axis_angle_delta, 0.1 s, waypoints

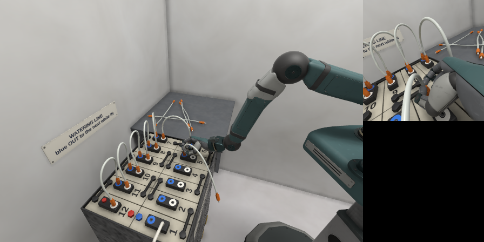R 292 628 908, -26 84 -48, 95 30 2, 0, tips 19 39 103, 19 56 106, 6 45 63. Base. Camera -321 678 1479, 84 -7 -54, -8 -100 -1

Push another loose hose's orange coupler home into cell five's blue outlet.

position: -0.4 -0.2 -1.8; rotation: -0.79 0.39 -0.48 1.2; thumb: 0.2 2.3 -1.6; index: 0.4 -2.3 -1.6; middle: 0.0 -0.1 0.1
base: 0.0 0.0 0.0
